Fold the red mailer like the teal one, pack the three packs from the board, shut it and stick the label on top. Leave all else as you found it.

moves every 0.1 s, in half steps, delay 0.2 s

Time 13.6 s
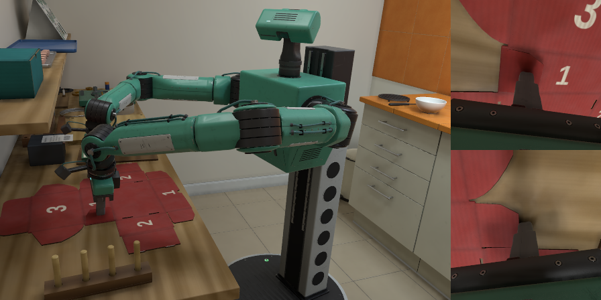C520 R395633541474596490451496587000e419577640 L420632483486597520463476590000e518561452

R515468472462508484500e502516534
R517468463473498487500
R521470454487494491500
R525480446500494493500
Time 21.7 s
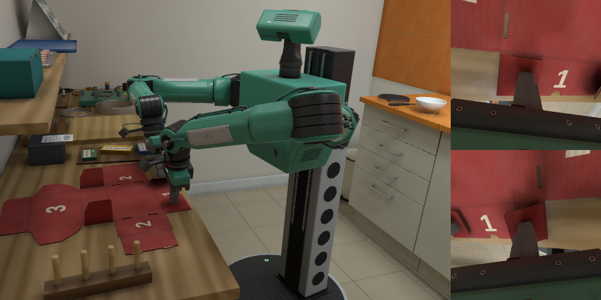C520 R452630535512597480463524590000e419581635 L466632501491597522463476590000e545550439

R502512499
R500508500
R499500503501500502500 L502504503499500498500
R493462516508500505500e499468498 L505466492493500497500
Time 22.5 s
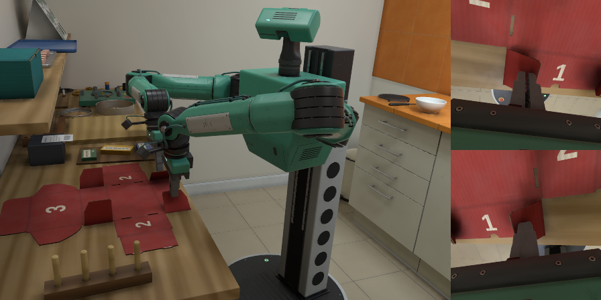C520 R450620540504599489464512592000e419571635 L468619496496599511463488592005e547542441

R509486525510556496500 L500482512494556502540e489500505
R517504508502566492500 L491498531503566505540e481514500
R520506506498568494500 L491500539506568506540e480518498
R523504507498568494500 L495500541506568506540e478520499
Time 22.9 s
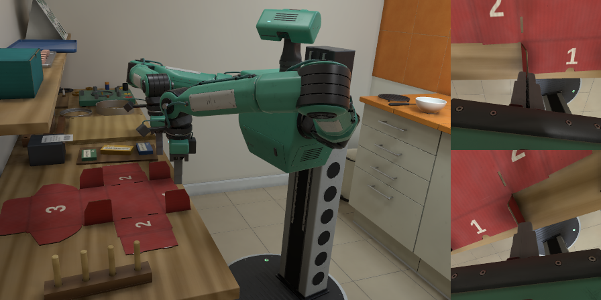C520 R450614547503600498498502600000e419566636 L469613495497600503498497600010e547538443

R523504507498568494500 L493500542504568507540e477522501
R520504506498568494500 L488508545507568507535e471528502
R521506503496568493500 L483518548508568509527e464534504
R521506503496568493500 L477532557511568510500e455542504
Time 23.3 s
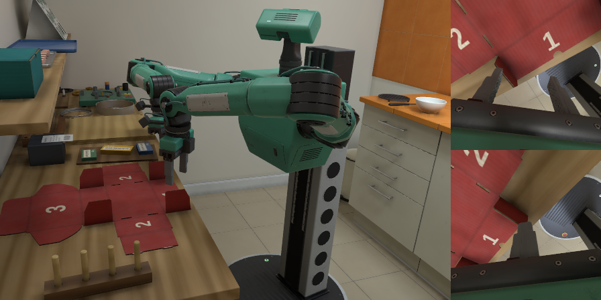C520 R455615548505600494547503588000e420565638 L467614504496600509548494588085e542542443

R520504506498568494500 L471542566514568510513e448552507
R520504506498568494500 L467548568515566512500e444556512
R519504504498564494500 L471544563512562511500e447554514
R513502501498540497500 L485526540507538507500e465534512
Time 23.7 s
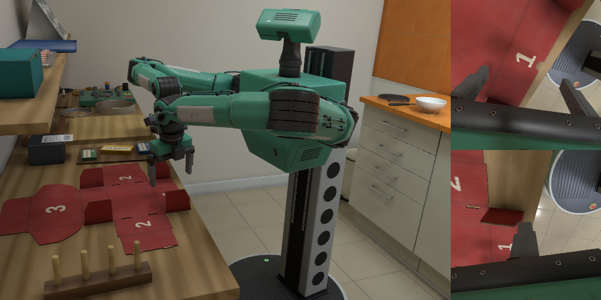C520 R459617549505599489584501554000e420564640 L461622518496598520585492552110e532552445

R506500501499514498500 L498508515505514504500
hold
L502498499
hold
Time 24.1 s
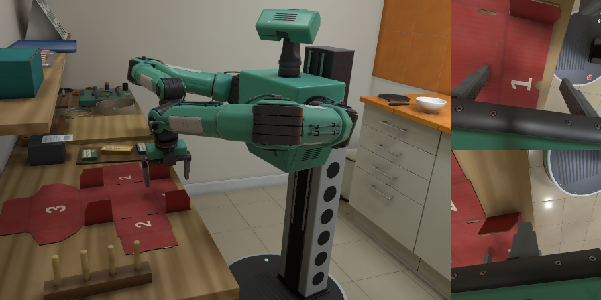C520 R460617549505599487593500537000e420564641 L459626523497597525593494536110e528556446

hold
L503498501
R504498502
hold
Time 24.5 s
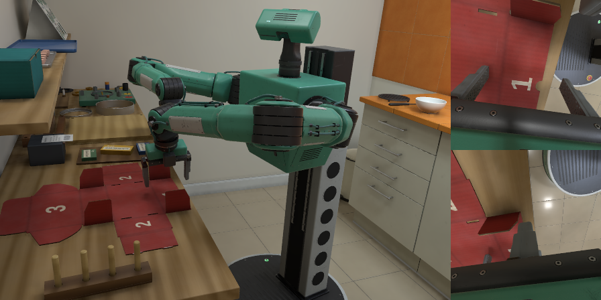C520 R460617549505599487593500538000e420564641 L458626523497597525593494536110e528556446

hold
hold
R498508494500502500500 L499516498500502500500
R498516489500504500500 L498534497500504500500
R496520490500504500500 L499536498
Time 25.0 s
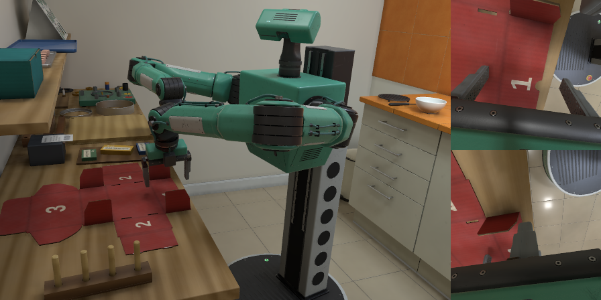C520 R460617549505599487593500538000e420564641 L458626523497597525593494536110e528557446

R495516496 L502526499
R494512499 L507522503
R493508500 L509526504499500498500
R491508496 L509526504
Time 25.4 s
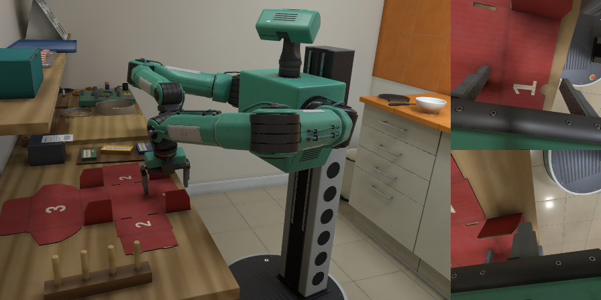C520 R459621548505599487593500536000e419566640 L458632522496597525594495535110e527560445

R488504496
R488496496 L512524504e492512503
R484492493 L512522504e492512503
R479488492 Le490514504
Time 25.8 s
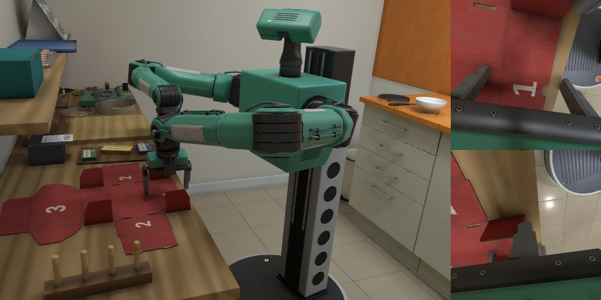C520 R458622547505599487593500536000e419567640 L458633522492597523594499535110e527560445

R475486490
R469486489
R466488488497502502500
R461490487
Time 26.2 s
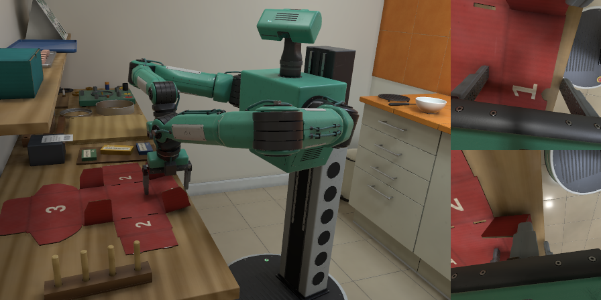C520 R454619546506599487593499536000e420566640 L458633522492597523594500535110e527559446

R458494486496502500500
R456498487496500500500
R456502487496500500500
R461508487 L509522504
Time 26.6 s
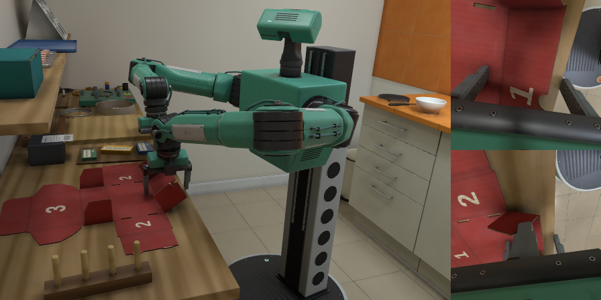C520 R447615543507599484594499535000e420566641 L458633522492597523594500535110e527559446

R464512487497500499500
R461516487497500499500e499508498
R455520486497500499500
R460526485497500499500
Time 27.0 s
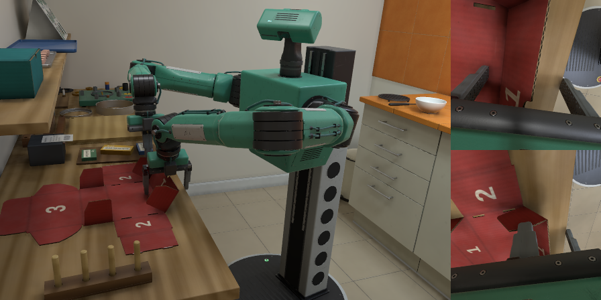C520 R439614541508598481593500536000e419567642 L458633522492597523594499535110e527559446

R469528489 L507520503
R482526495500500500500 L506510501
R493522497 L503498501
R501518502 L501482502
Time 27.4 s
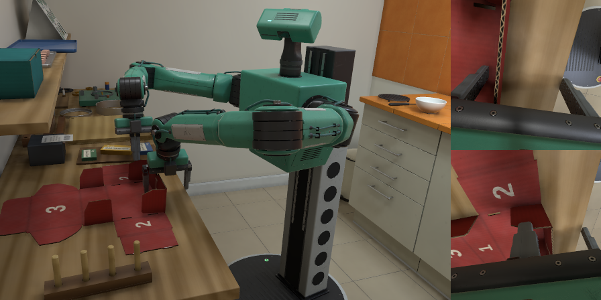C520 R431616538508597479594500535000e419569642 L458632522493597523594499535110e527559446

R501518502 L494468499503500493478
L468468487501500497500
L438482477500500500461e476498518
L429498474e467504523
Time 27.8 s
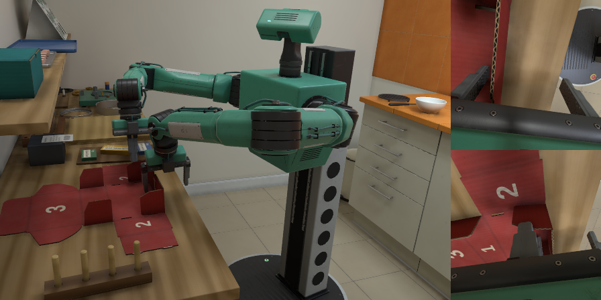C520 R431617538508597478594500535000e419569642 L457628522497597524594495535098e526558447

L437510476499500503500
L463522486
L488528496
L500526500
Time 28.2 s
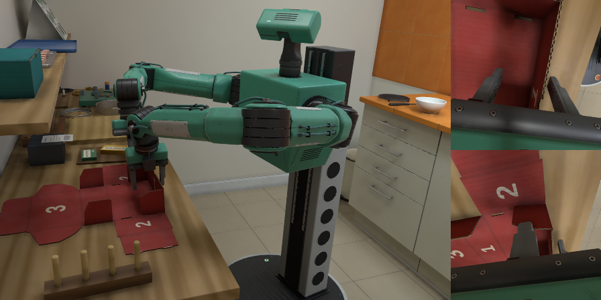C520 R431617538508597478594500535000e419569642 L443628517496597524594495534070e521561450

L503522501
L501520502
R497514499 L503526501
R481494493502500503500
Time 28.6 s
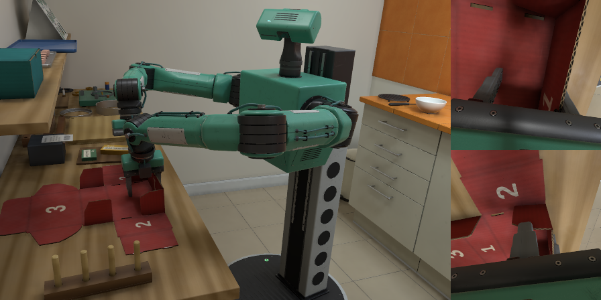C520 R431617538508597478594500535000e419569642 L442632516495597524594497535070e520562450

R456474483502502511500
R425478467499504517500
R405494458498504520500 L503524501
R395506457499504522500e501492457
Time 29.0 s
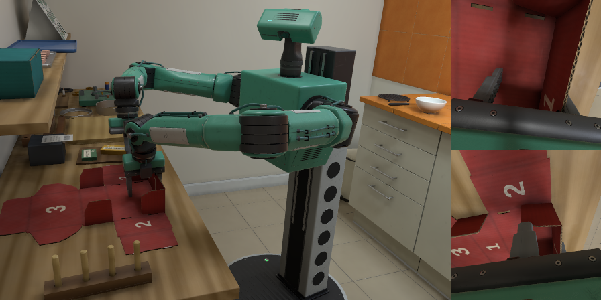C520 R424614535503598479594505535000e419567638 L442633516493597523594499535070e521562450

R392508457499504524500e502494454
R392508457499504524500e503500456
R400506461498502523500e503502456
R437504476e502502470
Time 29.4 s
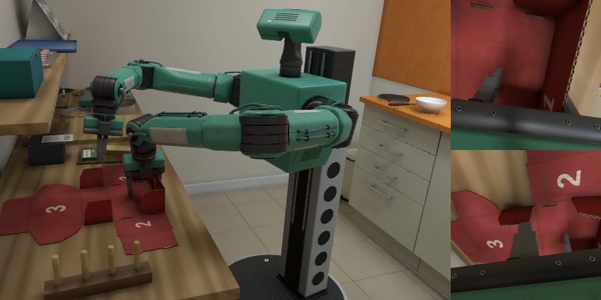C520 R402615526487597479593519532000e420566628 L442633516493597523594499535070e521562450

R477502491499500506500e502500492
hold
R500498500
R500502500
